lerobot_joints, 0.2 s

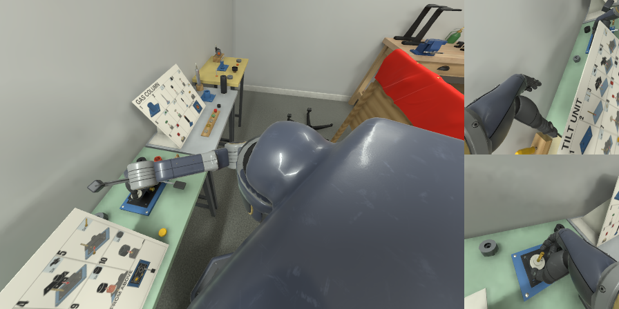R joints 41 51 -85 103 18 -77 89, 535 -90 83, 16 34 -93, 91 -42 0, 30, tips 15 16 124, 15 77 125, 6 44 74, -10 40 66, -22 39 59. L joints 83 79 -44 110 92 -99 3, 387 345 325, 0 0 -100, -94 35 0, 96, tips 15 12 123, 21 -106 124, 4 -106 125, -13 -107 122, -28 -104 102. Torso joints 567. Base. Head -57 50. Camera 74 -64 624, 34 -54 -77, -84 -54 0
{"right_j1.pos": 40.6, "right_j2.pos": 51.1, "right_j3.pos": -85.1, "right_j4.pos": 102.6, "right_j5.pos": 17.8, "right_j6.pos": -76.7, "right_j7.pos": 89.0, "right_grip.pos": 31, "right_thumb_x.pos": 14.9, "right_thumb_y.pos": 15.7, "right_thumb_z.pos": 124.0, "right_index_x.pos": 14.8, "right_index_y.pos": 77.1, "right_index_z.pos": 125.2, "right_middle_x.pos": 6.5, "right_middle_y.pos": 43.7, "right_middle_z.pos": 74.3, "right_ring_x.pos": -9.8, "right_ring_y.pos": 40.2, "right_ring_z.pos": 65.7, "right_little_x.pos": -21.8, "right_little_y.pos": 39.1, "right_little_z.pos": 59.2, "left_j1.pos": 83.0, "left_j2.pos": 79.0, "left_j3.pos": -44.4, "left_j4.pos": 109.9, "left_j5.pos": 92.3, "left_j6.pos": -99.4, "left_j7.pos": 2.8, "left_grip.pos": 100, "left_thumb_x.pos": 15.1, "left_thumb_y.pos": 12.0, "left_thumb_z.pos": 123.1, "left_index_x.pos": 21.1, "left_index_y.pos": -105.7, "left_index_z.pos": 124.2, "left_middle_x.pos": 4.0, "left_middle_y.pos": -106.2, "left_middle_z.pos": 125.3, "left_ring_x.pos": -12.5, "left_ring_y.pos": -106.9, "left_ring_z.pos": 121.5, "left_little_x.pos": -28.1, "left_little_y.pos": -104.4, "left_little_z.pos": 102.2, "t1.pos": 567.1, "forward.pos": 0.0, "left.pos": 0.0, "turn_left.pos": 0.0, "pan.pos": -57.5, "tilt.pos": 50.2}

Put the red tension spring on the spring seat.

{"right_j1.pos": 39.1, "right_j2.pos": 55.6, "right_j3.pos": -81.4, "right_j4.pos": 104.5, "right_j5.pos": 23.4, "right_j6.pos": -80.6, "right_j7.pos": 87.5, "right_grip.pos": 31, "right_thumb_x.pos": 14.8, "right_thumb_y.pos": 15.9, "right_thumb_z.pos": 123.8, "right_index_x.pos": 14.7, "right_index_y.pos": 77.3, "right_index_z.pos": 124.9, "right_middle_x.pos": 5.7, "right_middle_y.pos": 43.2, "right_middle_z.pos": 73.9, "right_ring_x.pos": -9.9, "right_ring_y.pos": 40.2, "right_ring_z.pos": 65.7, "right_little_x.pos": -21.6, "right_little_y.pos": 39.1, "right_little_z.pos": 59.3, "left_j1.pos": 83.0, "left_j2.pos": 78.9, "left_j3.pos": -44.4, "left_j4.pos": 109.9, "left_j5.pos": 92.2, "left_j6.pos": -99.4, "left_j7.pos": 2.8, "left_grip.pos": 100, "left_thumb_x.pos": 15.1, "left_thumb_y.pos": 12.0, "left_thumb_z.pos": 123.1, "left_index_x.pos": 21.1, "left_index_y.pos": -105.7, "left_index_z.pos": 124.2, "left_middle_x.pos": 4.0, "left_middle_y.pos": -106.2, "left_middle_z.pos": 125.3, "left_ring_x.pos": -12.5, "left_ring_y.pos": -106.9, "left_ring_z.pos": 121.5, "left_little_x.pos": -28.1, "left_little_y.pos": -104.4, "left_little_z.pos": 102.2, "t1.pos": 567.8, "forward.pos": 0.0, "left.pos": 0.0, "turn_left.pos": 0.0, "pan.pos": -57.4, "tilt.pos": 50.2}
